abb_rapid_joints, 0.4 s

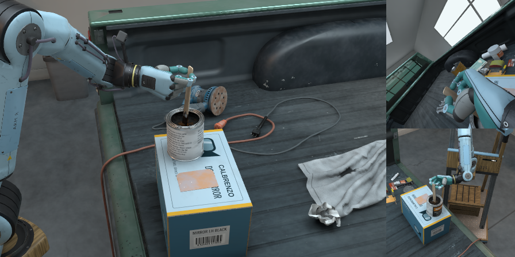R joints 50 14 54 126 72 -79 38, 751 -275 453, 86 -49 -13, -50 -87 0, 9, tips 18 30 107, 18 63 108, 6 45 63, -10 43 56, -22 42 51. Torso joints 610. Camera -123 -778 982, 71 41 -57, 50 -87 1
MoveAbsJ [49.6,14.2,53.5,125.7,72.5,-79.2,38.5], vmax, fine, tool0;
g_MoveTo 9.0;
Set_thumb [17.7,30.1,106.6];
Set_index [18.1,62.8,107.6];
Set_middle [6.3,45.4,62.6];
Set_ring [-10.1,42.6,56.0];
Set_little [-22.1,42.3,50.9];
Set_torso [610.2];

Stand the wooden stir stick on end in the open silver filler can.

MoveAbsJ [45.9,21.8,51.7,130.2,68.3,-86.9,46.4], vmax, fine, tool0;
g_MoveTo 0.0;
Set_thumb [17.5,35.2,104.1];
Set_index [19.2,55.9,104.5];
Set_middle [6.3,44.6,63.2];
Set_ring [-10.6,42.1,56.7];
Set_little [-21.4,41.4,51.5];
